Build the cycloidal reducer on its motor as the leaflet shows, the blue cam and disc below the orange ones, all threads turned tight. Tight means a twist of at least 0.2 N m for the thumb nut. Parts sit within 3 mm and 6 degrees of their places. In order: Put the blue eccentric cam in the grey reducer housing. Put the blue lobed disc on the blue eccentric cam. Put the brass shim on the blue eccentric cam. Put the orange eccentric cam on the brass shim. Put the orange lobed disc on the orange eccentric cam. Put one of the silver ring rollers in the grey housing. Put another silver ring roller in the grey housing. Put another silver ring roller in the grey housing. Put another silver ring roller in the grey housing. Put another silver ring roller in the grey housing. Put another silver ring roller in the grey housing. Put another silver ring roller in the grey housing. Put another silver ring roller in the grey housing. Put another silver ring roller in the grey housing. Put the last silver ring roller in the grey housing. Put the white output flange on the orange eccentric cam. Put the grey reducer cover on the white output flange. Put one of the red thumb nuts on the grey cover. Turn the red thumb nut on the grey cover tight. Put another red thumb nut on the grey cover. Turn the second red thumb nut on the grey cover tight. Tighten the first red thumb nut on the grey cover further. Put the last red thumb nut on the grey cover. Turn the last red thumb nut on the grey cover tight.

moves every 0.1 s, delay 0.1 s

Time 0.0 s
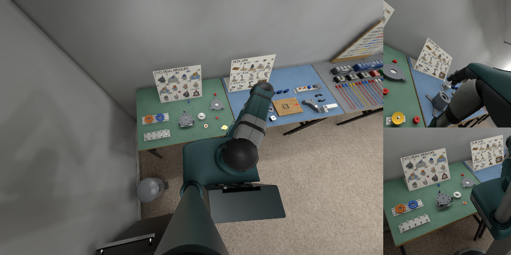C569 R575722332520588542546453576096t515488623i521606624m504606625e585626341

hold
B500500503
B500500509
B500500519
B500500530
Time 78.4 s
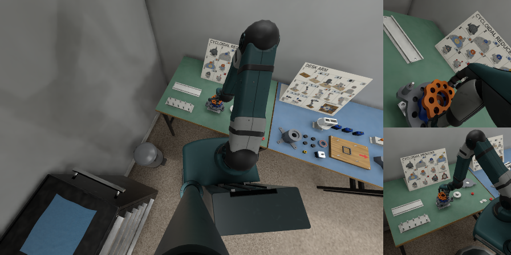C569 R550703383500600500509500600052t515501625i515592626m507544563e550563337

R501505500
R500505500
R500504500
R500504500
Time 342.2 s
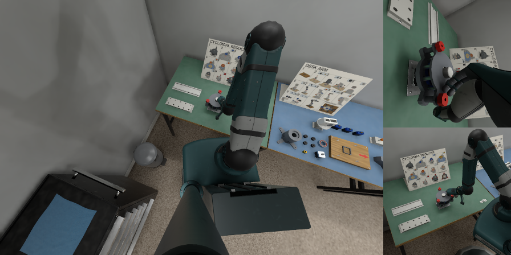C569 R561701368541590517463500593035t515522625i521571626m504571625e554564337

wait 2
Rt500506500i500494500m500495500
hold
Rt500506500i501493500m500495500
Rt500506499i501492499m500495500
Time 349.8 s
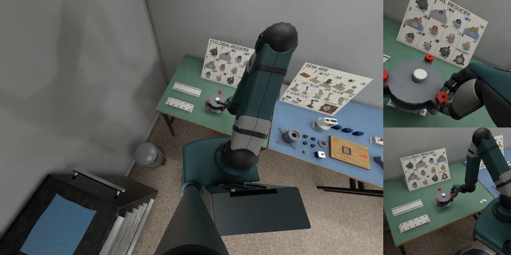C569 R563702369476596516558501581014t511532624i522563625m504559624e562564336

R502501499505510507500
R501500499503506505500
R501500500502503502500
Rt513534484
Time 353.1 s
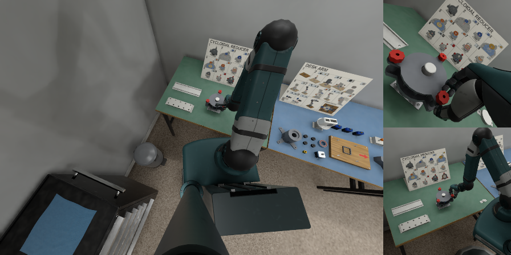C569 R563702369495600501529500596030t515525625i521570625m504569626e560562334

R497499501t500505500i500496500m500494500
R497499501499498500500t500505500i500496500m500494500
Rt500505500i500495500m500499500
R498500500500499500500t500502499i500499500m501497499
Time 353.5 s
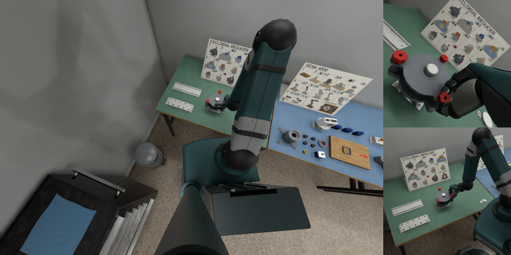C569 R562702369496600500527501596020t515530625i521566625m503564627e559561334

Rt502515496i499492498m501493497
R499500500t504528489i499484494m501487495
Rt505537483i499477491m501484493
Rt505535483
Rt505535483m501483493
hold
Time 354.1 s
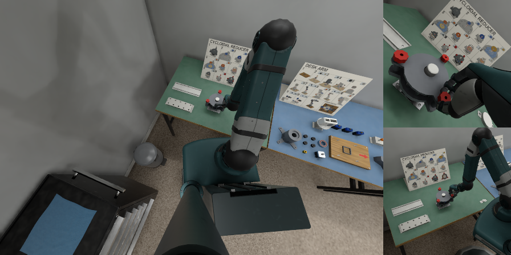C569 R562702369496600501526501596015t515533624i522563625m503563626e559561334

R499499501501502501500
R500499501501505503500
R500499500502509506500
R501499500503512508500
R501499500504514509500
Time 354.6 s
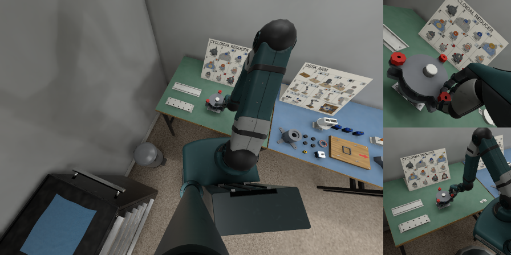C569 R562702369492600502532500595015t514533624i522563625m502563626e559562334

R502499499504515510500
R502499499505515510500
R502499498506515510500
R502499498507514509500t510535483m502483492
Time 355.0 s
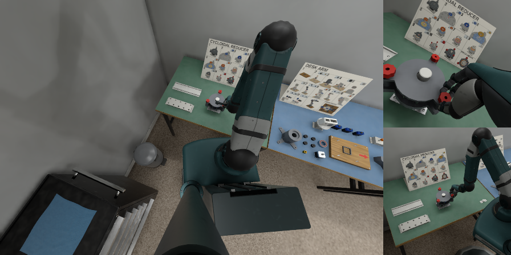C569 R562702369480597511550501586015t511533624i523562625m502563626e561563335

R502499498506513509500
R503499498505510507500t513535484i497480491m502482492
R503499498504507505500
Rt515534484m502481492
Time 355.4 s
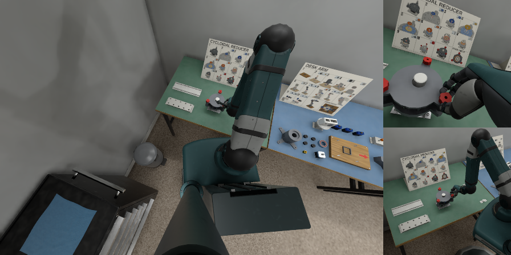C569 R562702369472593523564501577014t508534623i523562625m503565626e562566337

hold
Rt517534484
R502499499
R501500500500500500500t517535483i496479490
hold
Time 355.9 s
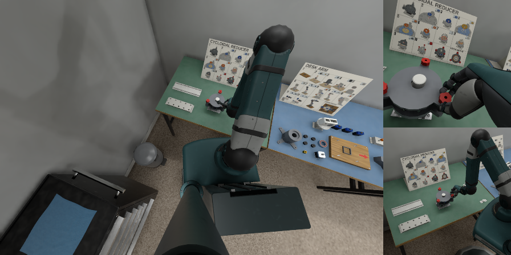C569 R562702369471592525566500575015t508534623i523562625m503565626e562566337

R501500499t518535483
hold
R500500499t518536482i502478491
R500500499t513525491i502485495m501488496
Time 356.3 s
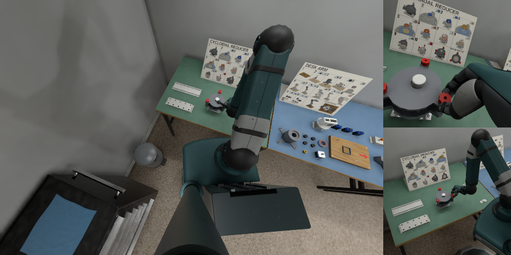C569 R562701369471592525565500576016t509533624i518564625m504564626e562566337

Rt503506499i500496499m500497499
Rt500498500i499501500m500501500
Rt500496500i499503500m500503500
Rt502492500i499506500m500505500
Rt505489500i501510500m500508499
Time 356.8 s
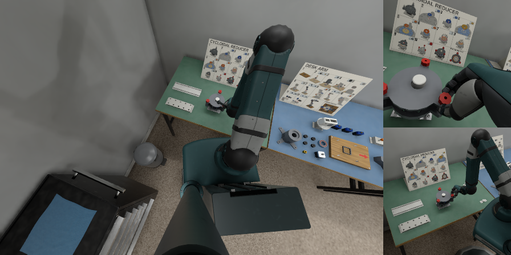C569 R562701369471592525566500575023t508529624i518567625m504567626e562566337

Rt505493501i502508500
Rt504497500i503501500m501502499
Ri502497500m501499500
Rt502501500
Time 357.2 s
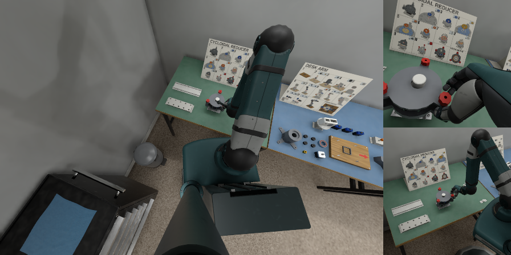C569 R562702369471592525566500575037t514521624i520574625m504573625e562566337

Rm500499500
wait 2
R501492499500501500500t500491500i500508500m500508500
R502483499i500509500
R501472500498497498500
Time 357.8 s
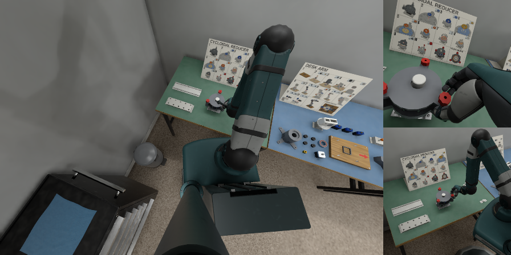C569 R562701369471592525566500575038t515521624i521573626m504574625e562565336

R499466501496493495500
R498467502494489492500
R498472501493486491500
R498476502493485490500
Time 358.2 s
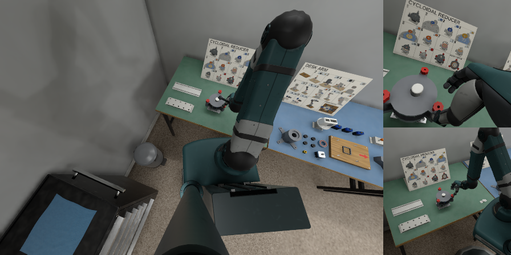C569 R562688369475595519560500580052t515513624i521580625m504580626e559552326

R498478502494485490500
R498479502495485490500
R498480501496485490500
R498481501496485490500
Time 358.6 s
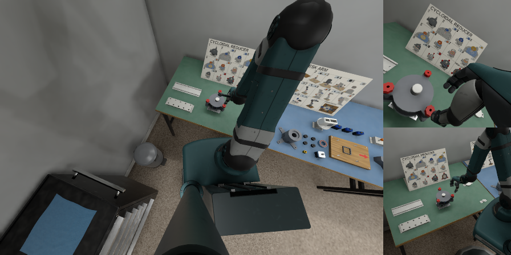C569 R562679369486599506541500591052t515513624i521580625m504580626e556543316

R498483501497486491500
R498487501498490493500
R499491500499493496500
R499496500499497498500
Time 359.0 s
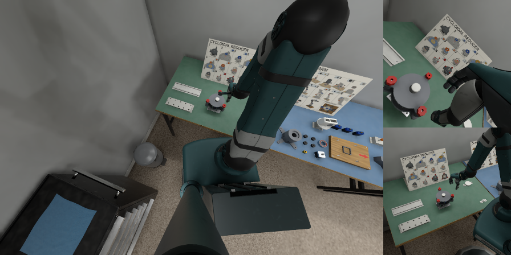C569 R562672369498600501523500597052t515513624i521580625m504580626e553538309

hold
R500500501
R500500500500500500500
R500500500
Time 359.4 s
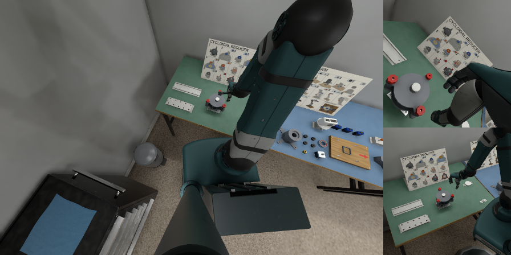C569 R562671369500600500521500598052t515513624i521580625m504580626e553537307

hold
hold
hold
hold
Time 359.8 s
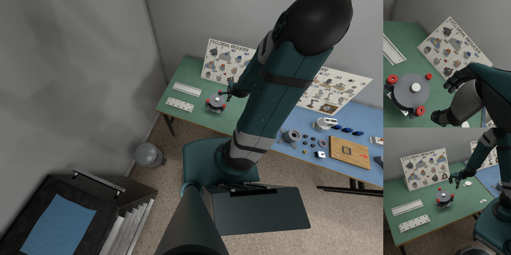C569 R562671369500600500520500598052t515513624i521580625m504580626e553537307

hold
hold
hold
hold
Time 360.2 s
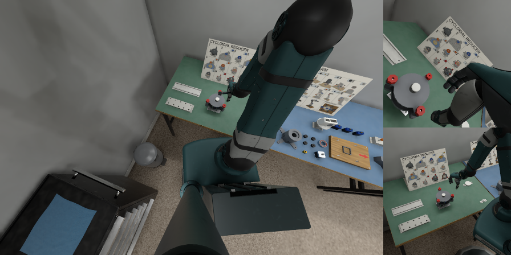C569 R562671369500600500520500598052t515513624i521580625m504580626e553537307

done
